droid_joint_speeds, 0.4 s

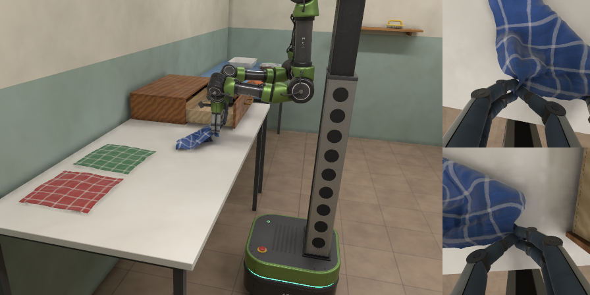R joints -27 -3 97 36 -76 113, 410 13 80, 2 0 -100, 0 -100 0, 0, tips 0 -7 145, 12 6 146, -12 4 146. L joints 1 -12 107 39 -88 97, 404 160 87, 3 1 -100, 14 -99 0, 0, tips 0 7 145, 12 -5 147, -12 -4 147. Torso joints 751. Base. Camera 23 1727 642, 20 -91 -37, -97 -23 3

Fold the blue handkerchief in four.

[0.04, 0.08, 0.17, -0.05, -0.17, 0.06, 1.00, 0.000, 0.000, 0.000, 0.000, 0.000, 0.000, 0.000, 0.000, 0.000, -0.01, 0.11, 0.14, 0.00, -0.16, 0.03, 1.00, 0.000, 0.000, 0.000, 0.000, 0.000, 0.000, 0.000, 0.000, 0.000, 0.000, 0.000, 0.000, 0.000]
